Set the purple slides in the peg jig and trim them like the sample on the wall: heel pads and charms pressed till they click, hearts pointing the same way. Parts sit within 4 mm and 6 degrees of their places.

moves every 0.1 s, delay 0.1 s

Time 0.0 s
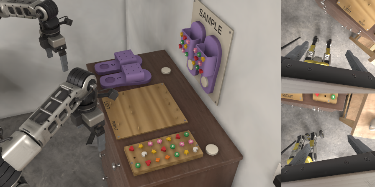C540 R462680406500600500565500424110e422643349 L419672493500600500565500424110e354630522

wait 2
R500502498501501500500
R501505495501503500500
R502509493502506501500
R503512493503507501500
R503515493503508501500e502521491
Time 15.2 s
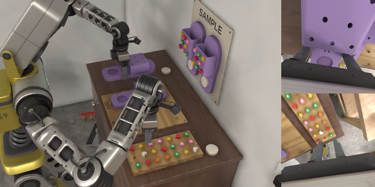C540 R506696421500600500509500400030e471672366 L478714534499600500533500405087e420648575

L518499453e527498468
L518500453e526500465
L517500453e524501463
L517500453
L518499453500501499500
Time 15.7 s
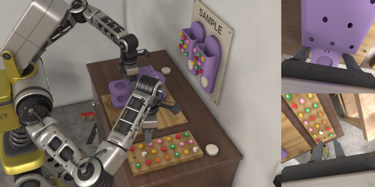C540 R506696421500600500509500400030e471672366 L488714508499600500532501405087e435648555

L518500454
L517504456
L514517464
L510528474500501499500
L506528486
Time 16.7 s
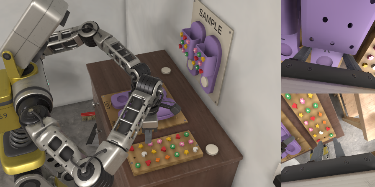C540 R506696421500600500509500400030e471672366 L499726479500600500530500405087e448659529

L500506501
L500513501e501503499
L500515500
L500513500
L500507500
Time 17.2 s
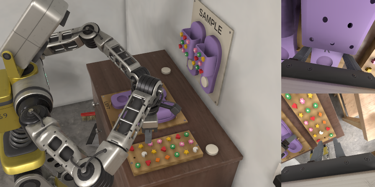C540 R506696421500600500509500400030e471672366 L499732479500600500530500405087e448661528

L500502500
L500500500500500500500
hold
L500501500500500500513
hold
hold
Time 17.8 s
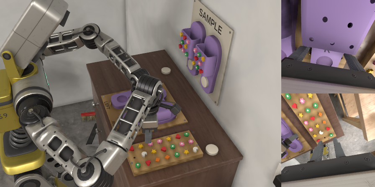C540 R506696421500600500509500400030e471672366 L499733479500600500530500405100e449662529

hold
L500498500
L500489500
L501478501500500500464
L502467506500500499500
L504462513501501498500
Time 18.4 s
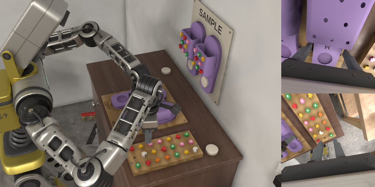C540 R506696421500600500509500400030e471672366 L500726480501600500530500405076e448660529

L509472527501503496500
L513486541502504494500
L515495547502504492500
L516498548502504492500e489494531
L516499548502504492500e489496529
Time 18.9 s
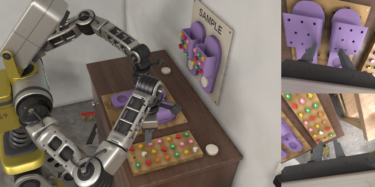C540 R506696421500600500509500400030e471672366 L506716499512599503524500403064e444652541

L516499548502504491500e488499530
L516500549502504492500e487501529
L516499548501504492500
L516500548501504492500
L516501548502504491500
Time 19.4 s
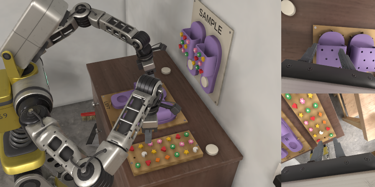C540 R506696421500600500509500400030e471672366 L514715526528596504516499401064e437652557

L516505547502504491500
L515510546501504492500
L515514546500504492500
L515516545501504492500
L515516542501503492500
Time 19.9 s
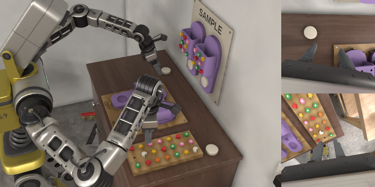C540 R506696421500600500509500400030e471672366 L522720553543590503508499400064e431659569

L513514538500503493500
L510510530500503494500
L507507521501501496500
L504503510501500498500
L501501503500500499500
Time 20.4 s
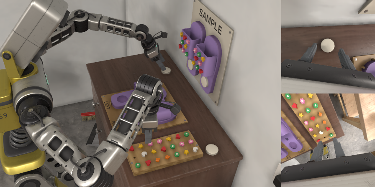C540 R506696421500600500509500400030e471672366 L528726569552586502504500400064e428668574

hold
hold
hold
hold
L504507498
L509514498
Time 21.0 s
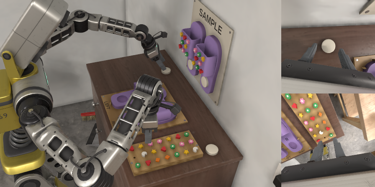C540 R506696421500600500509500400030e471672366 L528727570552585502504500400064e428669575

L510516498
L508513499
L504507500
hold
L501500500
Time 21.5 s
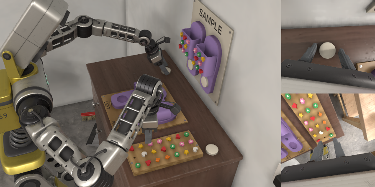C540 R506696421500600500509500400030e471672366 L532733569552585502504500400064e432673571

L500500500500500500460
L500500500500500500460
L500500500500500500460
L500500500500500500490
L500498500500500500490
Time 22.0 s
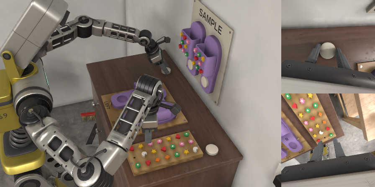C540 R506696421500600500509500400030e471672366 L532733569552585502504500400045e432674571

L499489499500500500490
L496479495e496484503
L486475484e489475508
L476476473
L470479467
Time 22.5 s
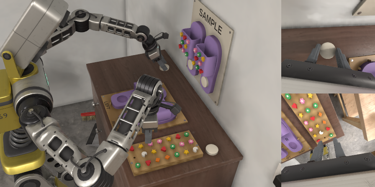C540 R506696421500600500509500400030e471672366 L528724564553585502504500400045e430667573

L468481464
L467482462
L467483462
L467487462
L466492461e492480497
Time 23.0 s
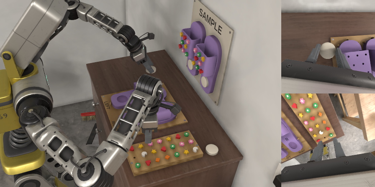C540 R506696421500600500509500400030e471672366 L510714544553585502504500400045e420653577

L466496460
L466499460
L466502461
L466505461
L469512464
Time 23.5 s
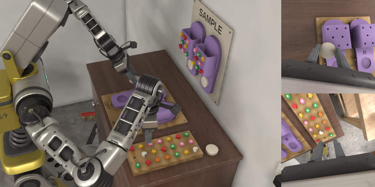C540 R506696421500600500509500400030e471672366 L491713522553585502504500400045e418645574

L473519468
L479519476
L486514484
L493507493e505499494
hold
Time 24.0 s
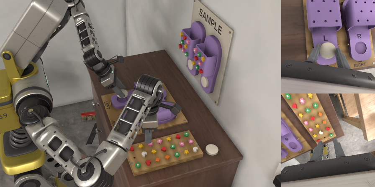C540 R506696421500600500509500400030e471672366 L480721508552585502504500400045e425645568

L500500500
hold
L501501500
L501508500
L501515501
L501516501
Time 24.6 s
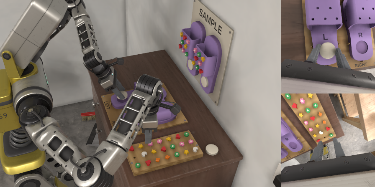C540 R506696421500600500509500400030e470672366 L480724508552585502504500400045e426645567

L500514500
L500512499
L500512500
L500513500
L500512500
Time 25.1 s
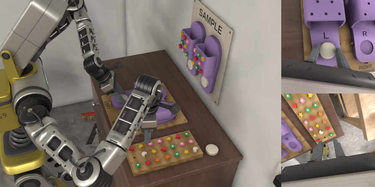C540 R505696421500600500509500400030e470672366 L480728508554584502504500400045e428648567

hold
hold
R512506503500500498534 L500507500
R524512507500500496500 L500502500500500503511
R534517511500499495500 L500501500
R541520513501499493500 L501498499
